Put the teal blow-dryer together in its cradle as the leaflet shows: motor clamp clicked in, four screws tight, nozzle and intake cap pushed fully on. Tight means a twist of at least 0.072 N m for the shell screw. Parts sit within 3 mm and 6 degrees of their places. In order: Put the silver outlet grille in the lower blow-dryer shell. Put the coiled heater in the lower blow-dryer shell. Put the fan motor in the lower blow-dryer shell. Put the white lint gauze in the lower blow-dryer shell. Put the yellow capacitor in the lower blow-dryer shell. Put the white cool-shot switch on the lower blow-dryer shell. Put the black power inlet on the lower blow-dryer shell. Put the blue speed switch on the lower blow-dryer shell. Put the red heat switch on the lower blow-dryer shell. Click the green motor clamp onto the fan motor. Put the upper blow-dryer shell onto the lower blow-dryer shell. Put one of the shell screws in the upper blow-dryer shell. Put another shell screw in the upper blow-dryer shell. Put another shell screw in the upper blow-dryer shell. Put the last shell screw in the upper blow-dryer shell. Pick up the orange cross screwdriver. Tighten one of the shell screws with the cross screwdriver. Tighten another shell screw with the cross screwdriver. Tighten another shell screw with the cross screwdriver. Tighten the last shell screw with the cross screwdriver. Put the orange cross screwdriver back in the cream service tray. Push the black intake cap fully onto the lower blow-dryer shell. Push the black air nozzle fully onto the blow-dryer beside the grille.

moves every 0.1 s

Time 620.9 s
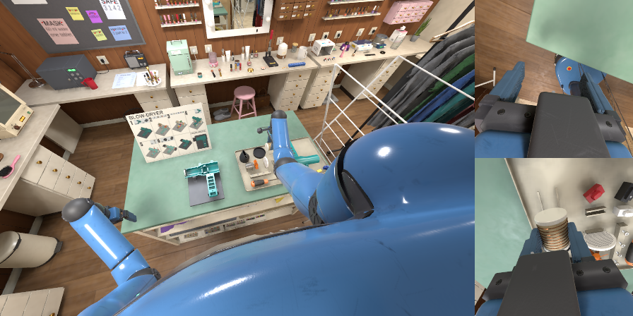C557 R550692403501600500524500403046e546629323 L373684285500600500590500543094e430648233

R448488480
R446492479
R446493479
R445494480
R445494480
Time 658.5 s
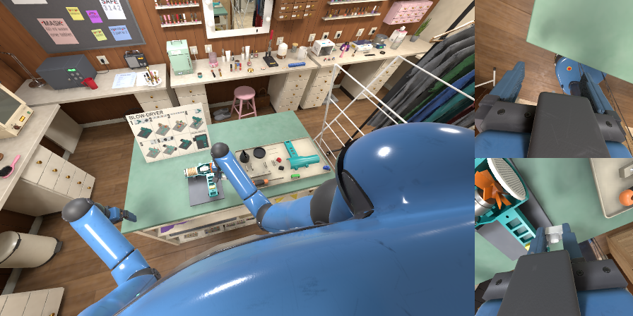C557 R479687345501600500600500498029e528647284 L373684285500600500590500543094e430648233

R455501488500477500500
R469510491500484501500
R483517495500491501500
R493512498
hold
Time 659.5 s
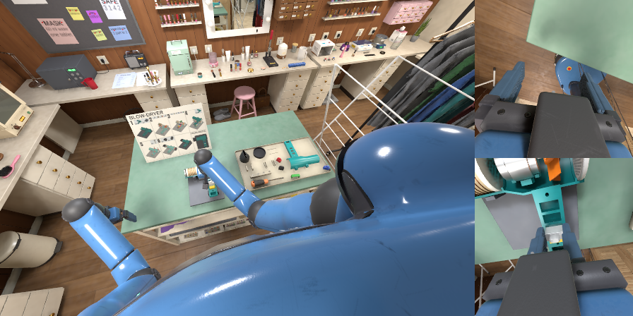C557 R464692341500600500597500524029e522645286 L373684285500600500590500543094e430648233

R500505500499500500500
R500505500
R500505500
R500505500
R500506500
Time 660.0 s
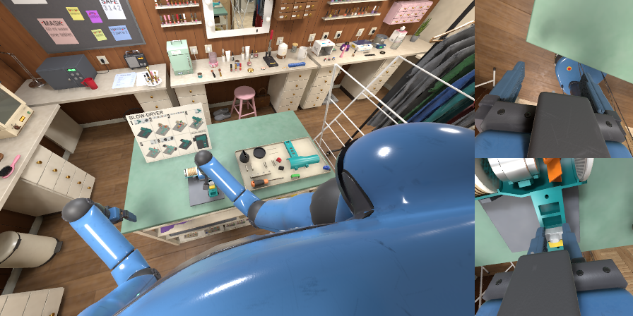C557 R464695341500600499597500524029e522645286 L373684285500600500590500543094e430648233

R500505500
hold
hold
R501500500500500500510
R501500500500500500509
hold
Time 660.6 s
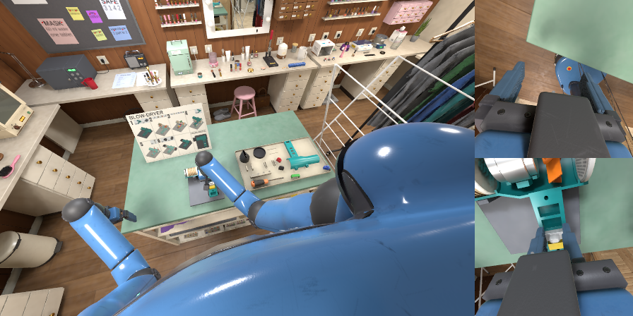C557 R464696341500600500597500524029e522645286 L373684285500600500590500543094e430648233

hold
hold
hold
R500496500
R502484501
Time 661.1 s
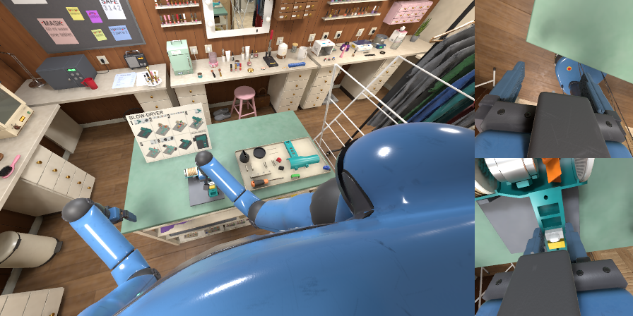C557 R465695341500600499597500524038e522645286 L373684285500600500590500543094e430648233

R510476503500501500504
R526480507500503500500
R540488511500505500500
R550496514500507500500
R555501516500507500500
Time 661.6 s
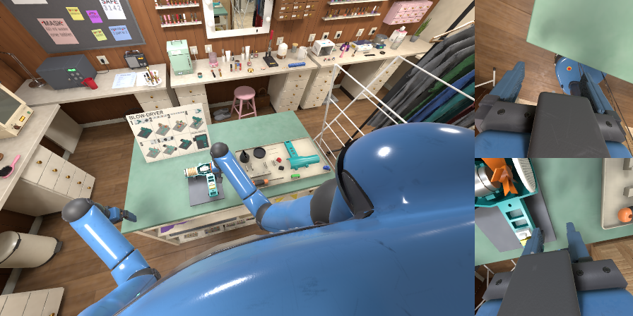C557 R487688347499600500599501514042e531647283 L373684285500600501590500543094e430648233

R556504517500507499500
R556505517500507499500
R555505516500507499500
R555504516500508499500
R556504517501508499500
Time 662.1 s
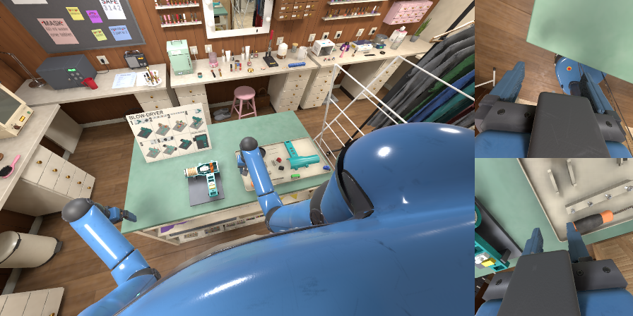C557 R515690356499600499600501501042e538648282 L373684285500600501590500543094e430648233

R556505517501507499500
R556505516500507499500
R556504517500507499500
R556504517500507499500
R555505517500507500500
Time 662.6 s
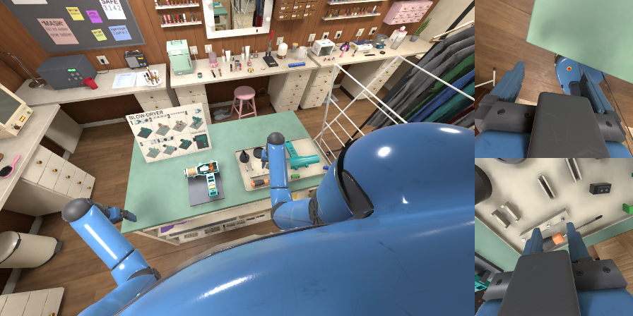C557 R549693366499600499599501486042e545647288 L373684285500600501590500543094e430648233

R554505517501507500500
R551506516501507499500
R540509512500505499500
R527509508500503499500
R513505504
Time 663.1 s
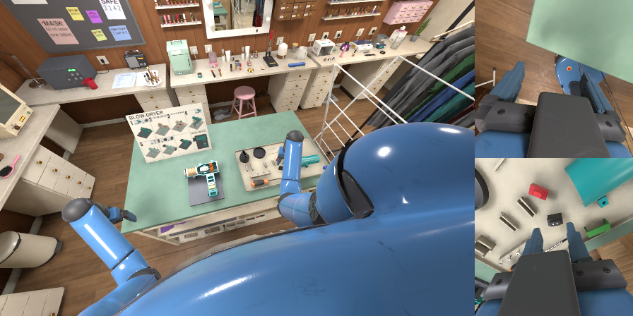C557 R567697371499600500598501478042e550645294 L373684285500600500590500543094e430648233

hold
hold
hold
R500500500
hold
R500507500
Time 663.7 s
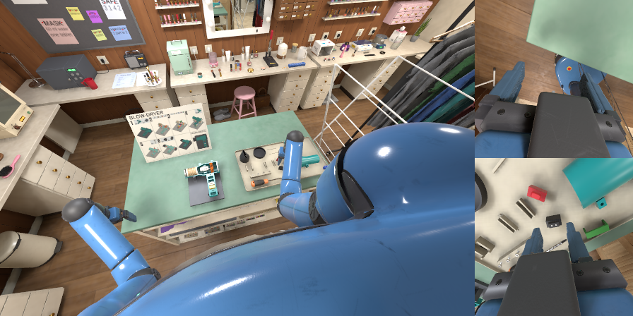C557 R567697372500600500598500479042e550645294 L373684285500600500590500543094e430648233

R500517500500499500500
R500522500
R500521500
R500514500
hold
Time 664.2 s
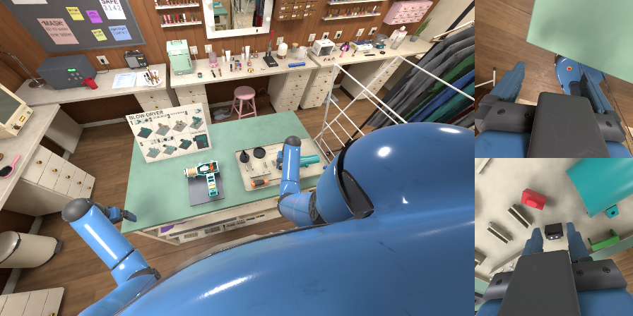C557 R567707372500600500598500479042e550645294 L373684285500600500590500543094e430648233

hold
R500500499500500500460
R500500499500500500460
R500500500500500500460
hold
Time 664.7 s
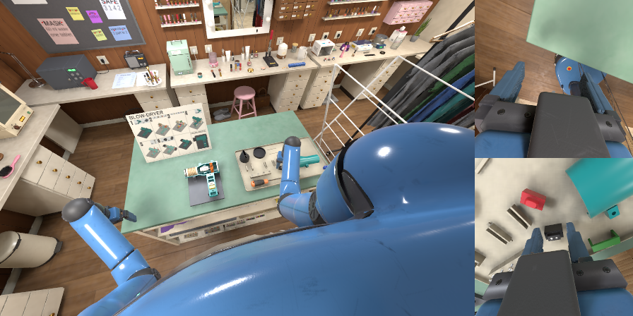C557 R567707372500600500598500479036e550645294 L373684285500600500590500543094e430648233

R500500500500500500464
hold
hold
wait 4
R495488498500499500500
R488477495500498500500
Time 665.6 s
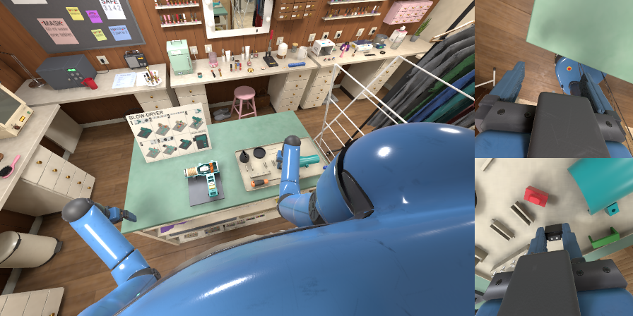C557 R565702370500600500598500481029e549646292 L373684285500600500590500543094e430648233

R475477488500497500500
R462482482500495500500
R452488478500494500500
R447492476500493500500
R447494476499493501500
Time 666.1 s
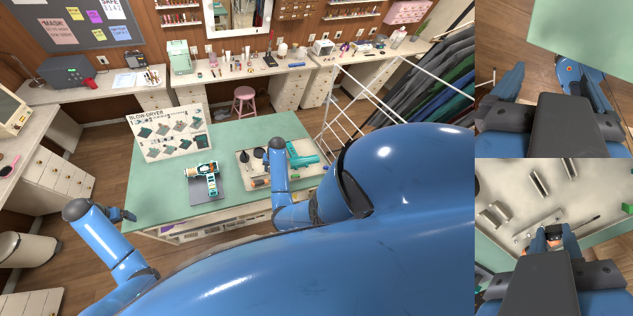C557 R542695360501600501600499491029e544649282 L373684285500600500590500543094e430648233

R447494476499493501500
R446494476500493501500
R446494476500493501500
R447494475499493501500
R446494475499493501500
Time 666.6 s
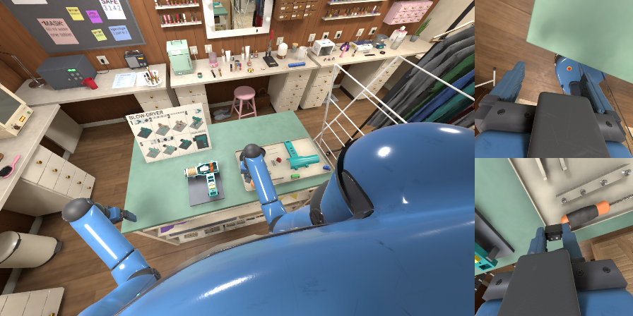C557 R513692347501600500600499504029e541650274 L373684285500600500590500543094e430648233

R446495476500493501500
R446495476500493500500
R446494476499493500500
R446494476499493501500
R447496477500493501500
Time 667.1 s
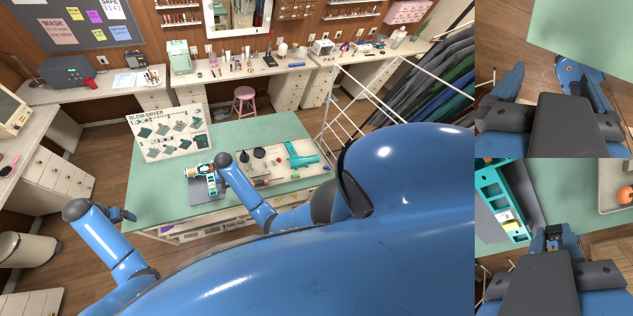C557 R483689333501600500598499517029e536649275 L373684285500600500590500543094e430648233

R451499478500493501500
R461505483499495501500
R474510489499497501500
R487508494500498501500
hold
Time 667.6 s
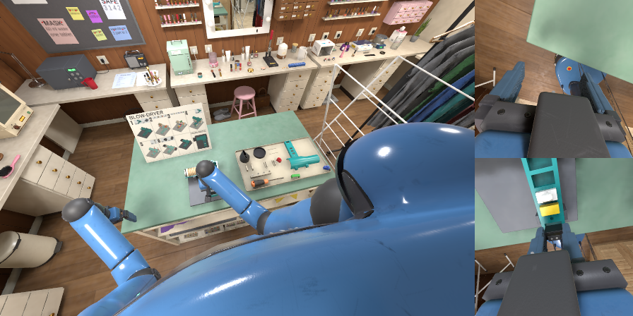C557 R468692326500600500597500525029e529648277 L373684285500600500590500543094e431648233

hold
hold
R500500500
R500502500
R499505500
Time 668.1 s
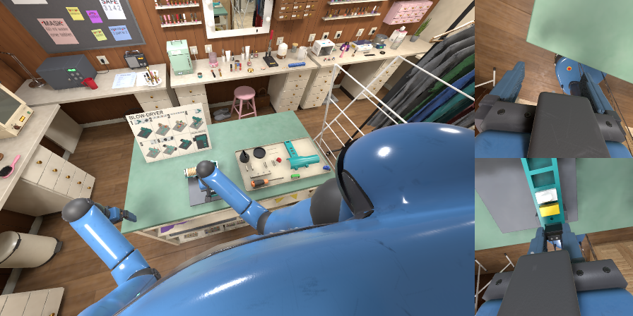C557 R468693326500600500597500524029e529648277 L373684285500600500590500543094e430648233

R500506500
R500505500
R500505500
R500505499
R500505499
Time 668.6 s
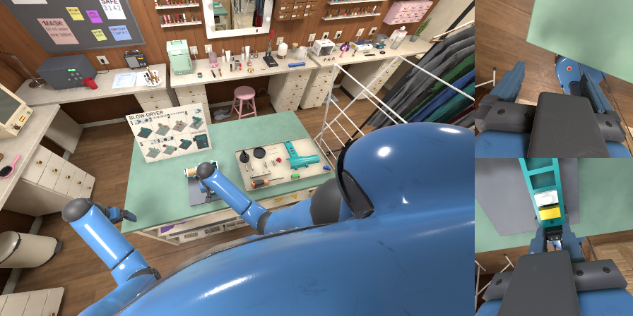C557 R468696326500600500597500524029e530648277 L373684285500600500590500543094e430648233

R500504500
hold
hold
hold
R500500500500500499510
R500500500500500499509
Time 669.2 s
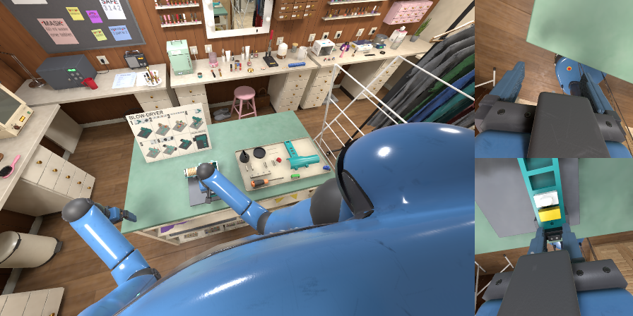C557 R468697326501600500597499525029e529648277 L373684285500600500590500543094e430648233

hold
hold
hold
hold
R501492500
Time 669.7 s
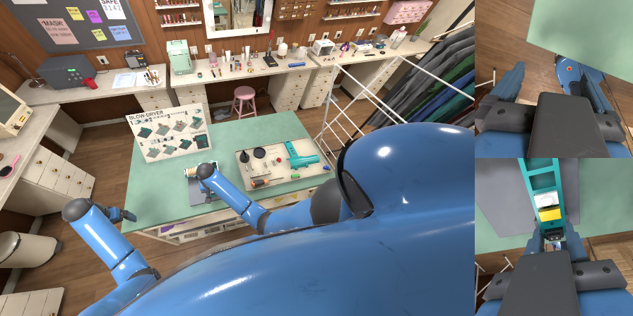C557 R468696326501600500597499525038e529648277 L373684285500600500590500543094e430648233

R501479500
R511475504500501500504
R528482511500503500500
R543491516499504500500
R551498519499504500500
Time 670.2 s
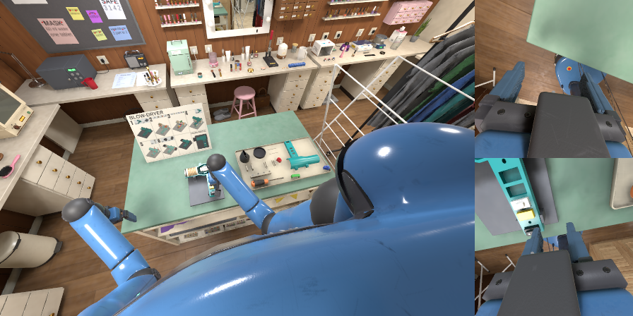C557 R482687332500600499598500520042e534649276 L373684285500600501590500543094e431648233

R555502521500504500500
R556503521501505500500
R555504520501505499500
R556504519500504499500
R556503518500504499500
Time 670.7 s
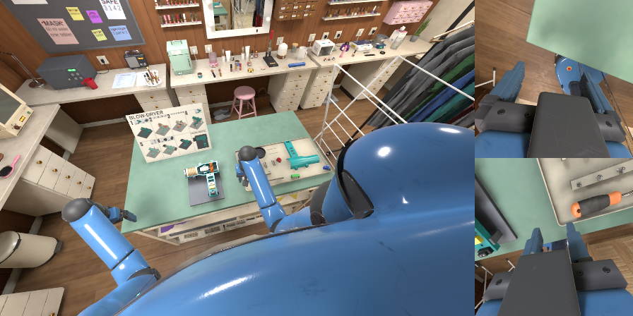C557 R513689343499600499599501512042e541650272 L373684285500600501590500543094e430648233

R557504517500505499500
R557504517501505499500
R557504517501505499500
R558504516500505499500
R558504515500505499500
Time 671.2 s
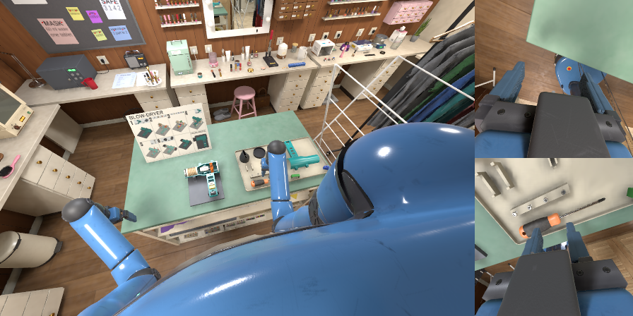C557 R544691352499600500600501502042e544650274 L373684285500600501590500543094e430648233

R558503515500504499500
R558503514500504499500
R558503513501505499500
R558504513501505499500
R558504514500505499500
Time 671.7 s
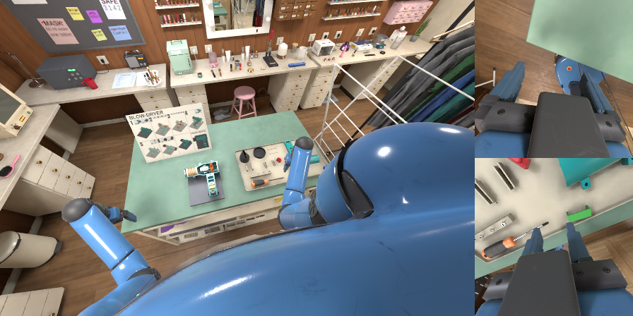C557 R576693360499600500600501493042e550648284 L373684285500600501590500543094e430648233

R559503514500505499500
R559503514500504499500
R558503513500504499500
R558503513500505499500
R558503514500505499500
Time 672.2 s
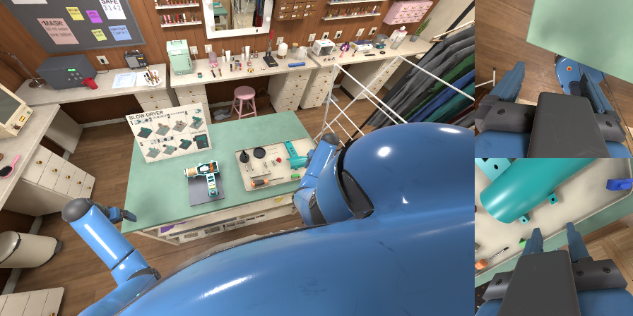C557 R608695367499600499599501484042e564641298 L373684285500600501590500543094e430648233

R558503514501505499500
R558503513501505499500
R552502512500504499500
R542501510500503499500
R527500507
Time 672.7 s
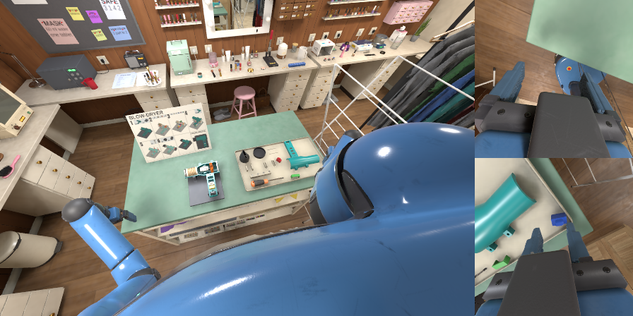C557 R635697373500600499597500477042e583626312 L372684285500600501590500543094e430648233

R511499503
R502499501
hold
R500499500500501500500
R500500500
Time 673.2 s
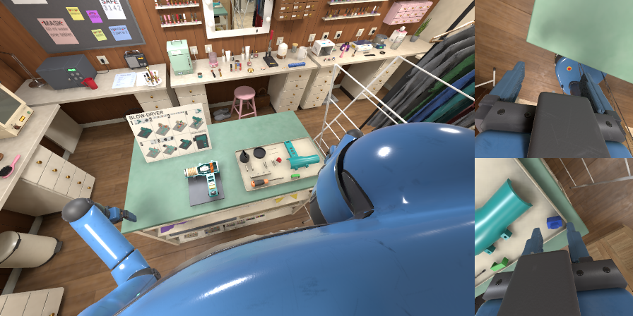C557 R637696374500600500597500476042e586624314 L373684285500600500590500543094e431648233

hold
R500506500500499500500
R500516500
R500522500500499500500
R501522500
